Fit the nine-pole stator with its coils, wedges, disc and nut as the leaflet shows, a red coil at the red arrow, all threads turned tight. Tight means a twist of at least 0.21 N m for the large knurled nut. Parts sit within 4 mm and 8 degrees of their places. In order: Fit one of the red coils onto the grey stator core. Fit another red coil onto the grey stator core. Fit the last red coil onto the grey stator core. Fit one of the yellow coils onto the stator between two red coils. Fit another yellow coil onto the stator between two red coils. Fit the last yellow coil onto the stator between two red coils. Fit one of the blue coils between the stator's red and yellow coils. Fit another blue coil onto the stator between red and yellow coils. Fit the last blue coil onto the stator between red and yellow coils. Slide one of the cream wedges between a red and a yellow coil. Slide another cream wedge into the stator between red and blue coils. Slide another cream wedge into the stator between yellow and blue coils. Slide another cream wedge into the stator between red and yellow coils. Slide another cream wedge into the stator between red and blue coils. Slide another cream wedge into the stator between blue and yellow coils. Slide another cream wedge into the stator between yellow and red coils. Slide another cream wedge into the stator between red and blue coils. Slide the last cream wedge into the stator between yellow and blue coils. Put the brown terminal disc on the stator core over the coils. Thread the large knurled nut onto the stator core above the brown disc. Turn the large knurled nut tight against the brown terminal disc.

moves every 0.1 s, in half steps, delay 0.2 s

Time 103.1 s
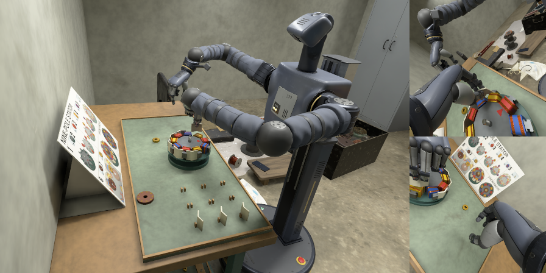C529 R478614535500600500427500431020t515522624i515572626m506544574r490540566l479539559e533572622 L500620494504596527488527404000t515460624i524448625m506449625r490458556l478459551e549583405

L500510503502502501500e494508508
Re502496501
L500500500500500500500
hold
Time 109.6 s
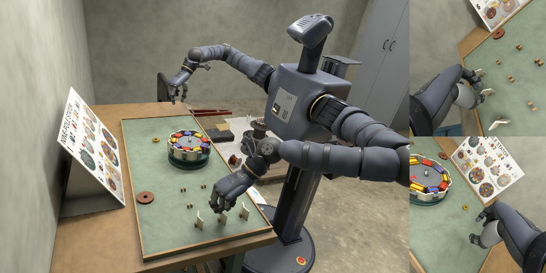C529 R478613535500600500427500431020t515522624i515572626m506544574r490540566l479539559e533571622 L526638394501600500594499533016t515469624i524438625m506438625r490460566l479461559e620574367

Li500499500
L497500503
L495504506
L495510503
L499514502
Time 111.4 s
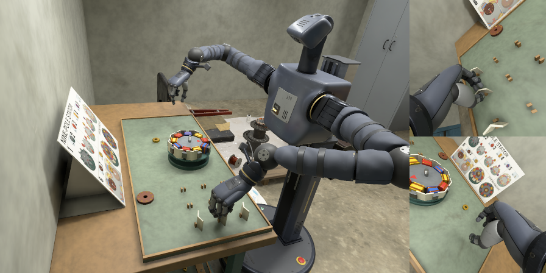C529 R478613535500600500427500431020t515522624i515572626m506544574r490540566l479539559e533571622 L525644394501600500594499533008t516465624i524441625m506443625r490460566l479461559e618575367

Lt500497500i500504500m500504500
Lt500496500i500504500m500503500
Lt500498500i500505500m500501499
Lt500497499i500501499m500503498
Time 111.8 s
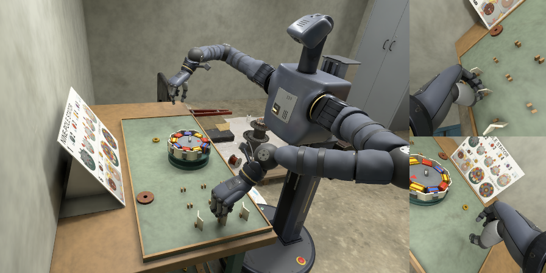C529 R478613535500600500427500431020t515522624i515572626m506544574r490540566l479539559e533571622 L525643394501600500594499533000t515462624i524446625m506448626r490460566l479461559e618575367

Lt501492497i499502498m499505497r500500497l500500498
L500498500t501491496l501500497
L500486500t501492497r500500497
L500468503499502502500i499504499m500505498r500500497l501499497
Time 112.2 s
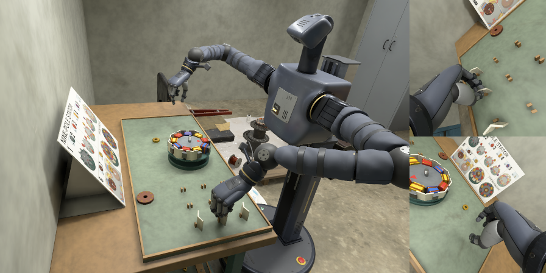C529 R478613535500600500427500431020t515522624i515572626m506544574r490540566l479539559e533571622 L525643394501600500594499533000t515460624i524447625m506449625r490460564l479461558e618575367

L500440513499510502500r500500497
L497418526500520503500r500500497l500500498
L492410548499540504500t500492498m500505498r500500497l500500498e507474503
L490418569499558504500
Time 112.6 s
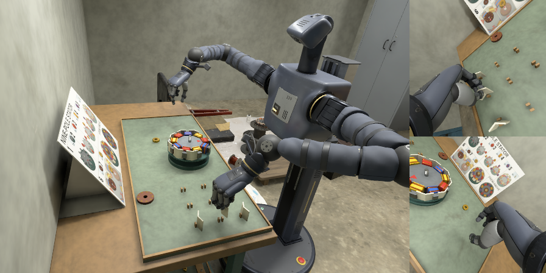C529 R478613534500600500427500431020t515522624i515572626m506544574r490540566l479539559e533571622 L524632397499600500597501526000t515461623i523447625m506449625r491460560l479460555e621573367

L488442582501570506500t501491497r500499498l500499498
L487470587502574507500t501489496i499504498m499506497l500499498
L485488586504576508500t501488495i499505498m499507496r499499498
L485498586504576508500r499499499l500499499
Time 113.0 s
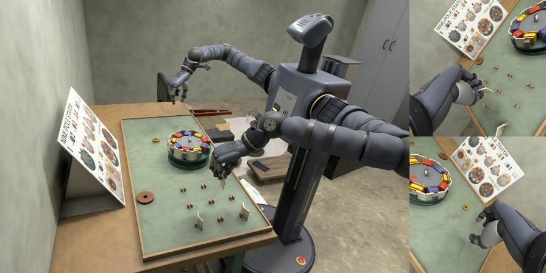C529 R478613535500600500427500431020t515522624i515572626m506544574r490540566l479539559e533571622 L522619414495600501597505478000t515460624i523448625m507449625r491459558l479459552e618568368

L485502586505574507500e442494505
L485502588506574505500r500498499e430498508
L484502587506574505500e419510512
L484502587509574505500e408516519
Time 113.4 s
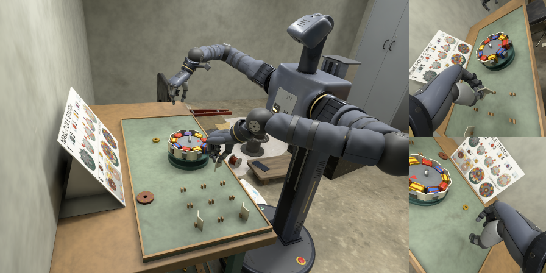C529 R478613535500600500427500431020t515522624i515572626m506544574r490540566l479539559e533571622 L519618433492599507570510429000t515460623i524448625m507449625r490458557l478458551e606567369

L485502586510576503500
L485502586509576502500
L484502587509574502500
L483500589509574502500e386526562
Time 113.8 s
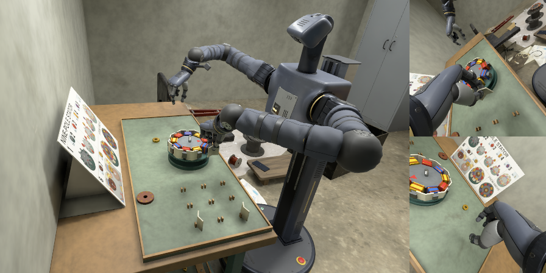C529 R478613534500600500427500431020t515522624i515572626m506544574r490540566l479539559e533571622 L516618452497599516522517404000t515460623i524448625m507449625r490457556l478458551e584572375

L484500587507574501500e386518578
L484500587507574498500e385522595
L483502589507574498500e390522612
L482502586507572498500e399514626
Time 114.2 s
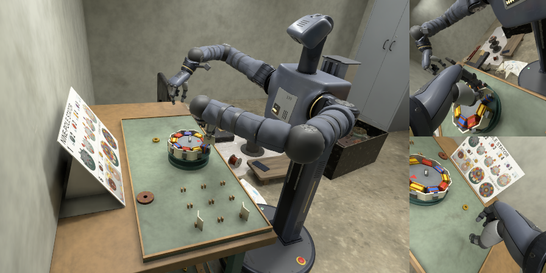C529 R478613535500600500427500431020t515522624i515572626m506544574r490540566l479539559e533571622 L513618471508597521468523408000t515460623i524448625m507449625r490457556l478458551e560577392

L485506576505564497500e422514622
L490510561504550495500e445512607
L494514536501530498500
L499512514500514500500t499493498i499502499m499505498
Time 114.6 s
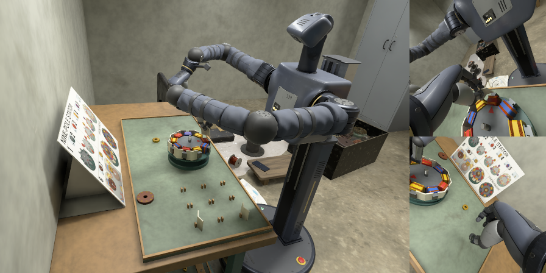C529 R478614535500600500427500431020t515522624i515572626m506544574r490540566l479539559e533571622 L511619487521596519430528434000t515460623i524448625m507449625r490457556l478458551e543580417

L502510501
hold
hold
hold
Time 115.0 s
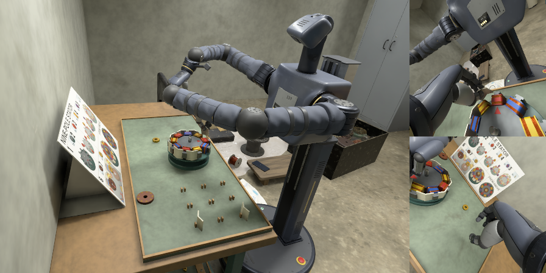C529 R478613534500600500427500431020t515522624i515572626m506544574r490540566l479539559e533571622 L511621489522596518426528439000t515461624i523447625m506449625r490457556l478458551e541581422

L500500500506510505500
L501502498512520510500
L501504498509516508500
L500506497
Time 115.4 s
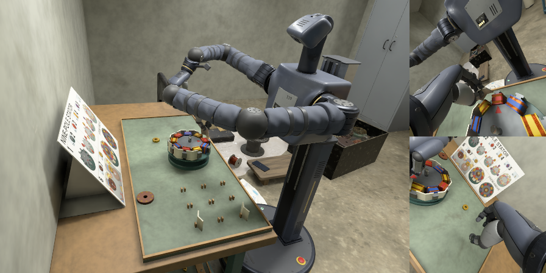C529 R478613535500600500427500431020t515522624i515572626m506544574r490540566l479539559e533571622 L510621489520596521421528445000t515461624i523447625m506449625r490457556l478458551e541582422

L498506499
L500506500
hold
L500502500
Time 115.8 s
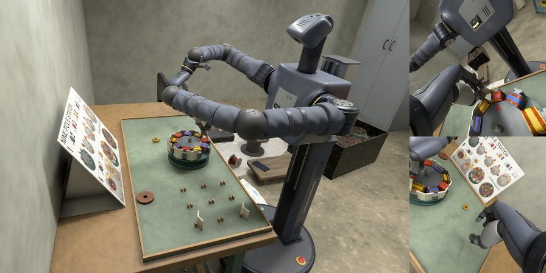C529 R478613535500600500427500431020t515522624i515572626m506544574r490540566l479539559e533571622 L510623489519596521419528448000t515461624i523447625m506449625r490457556l478458551e541583423

L498502499
L500504500499500502500
L505504504492500509500
L509506505487500516500e502478491
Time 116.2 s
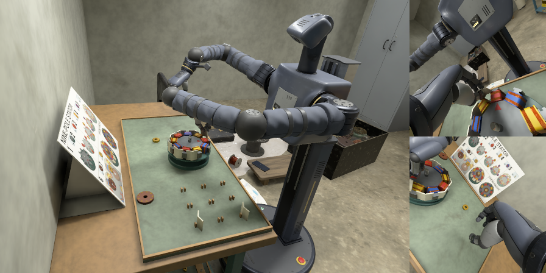C529 R478613535500600500427500431020t515522624i515572626m506544574r490540566l479539559e533571622 L510623489519596521419527448000t515461624i523447625m506449625r490457556l478458551e541583423

L507502503490500512500e505476491
hold
L500500500
hold
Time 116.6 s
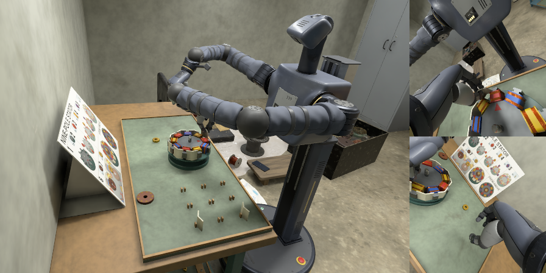C529 R478613535500600500427500431020t515522624i515572626m506544574r490540566l479539559e533572622 L511624490511598515417517446000t515461624i523447625m506449625r490457556l478458551e541580421

hold
L503504503495498506500
L506510505490498512500
L506518505491500511500
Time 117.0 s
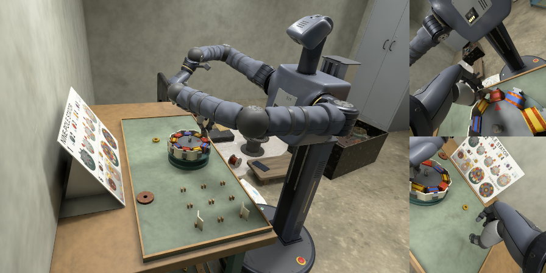C529 R478613535500600500427500431020t515522624i515572626m506544574r490540566l479539559e533572622 L511625490510599514417515446000t515461624i523447625m506449625r490457556l478458551e541579421

L505522504494500508500i500502500m499506497
L502522501
L500518500499500502500
L500512500
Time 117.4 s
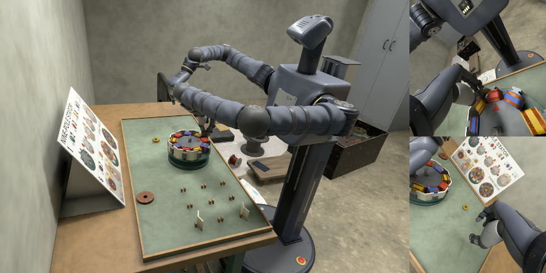C529 R478613535500600500427500431020t515522624i515572626m506544574r490540566l479539559e533572622 L512629490503600509417508445000t515461624i524447625m506449625r490457556l478458551e541579420

hold
L500502500
hold
hold
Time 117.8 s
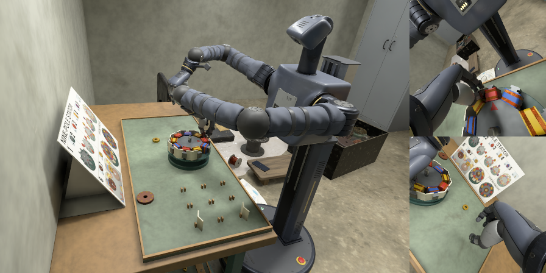C529 R478613535500600500427500431020t515522624i515572626m506544574r490540566l479539559e533572622 L512631490503600508417507445000t515461624i524447625m506449625r490457556l478458551e541580420

Lt498492497m500505497
Lt499494498i500501499m500504498
L500502500t500498499m500501499
Lt500501500i500499500m500499500
Lt500502500i500498500m500498500
L500500500t500503500i500496500m500497500
